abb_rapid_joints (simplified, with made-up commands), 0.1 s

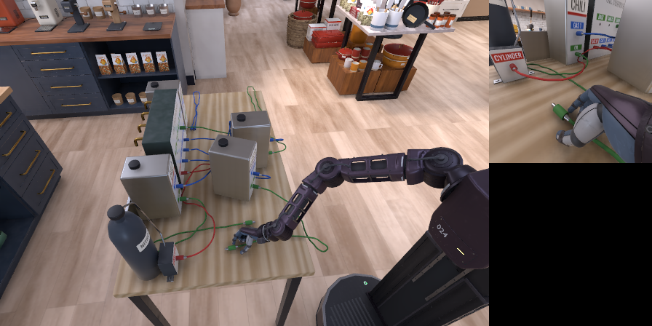R joints 59 39 -95 66 12 -48 153, 642 -288 875, 58 24 -78, 38 -92 0, 23, tips 12 15 104, 12 64 106, 5 37 62, -9 34 55, -18 33 50. Torso joints 771. Base. Camera 745 189 1830, -18 -68 -71, -96 27 0
MoveAbsJ [59.4,38.9,-94.8,65.5,12.2,-48.2,153.5], v10, fine, tool0;
g_MoveTo 22.7;
Set_thumb [12.4,14.9,104.4];
Set_index [12.5,63.8,105.7];
Set_middle [4.9,36.7,62.2];
Set_ring [-8.6,34.3,55.3];
Set_little [-18.1,33.2,49.6];
Set_torso [771.0];
Set_base [0.0,0.0,0.0];

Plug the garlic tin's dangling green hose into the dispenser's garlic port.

MoveAbsJ [59.5,35.6,-92.8,63.1,13.9,-55.7,155.4], v150, fine, tool0;
g_MoveTo 16.2;
Set_thumb [12.4,18.2,104.5];
Set_index [12.5,58.9,105.7];
Set_middle [4.9,36.4,62.5];
Set_ring [-8.6,34.3,55.0];
Set_little [-17.6,33.3,48.8];
Set_base [-0.1,-0.1,0.0];
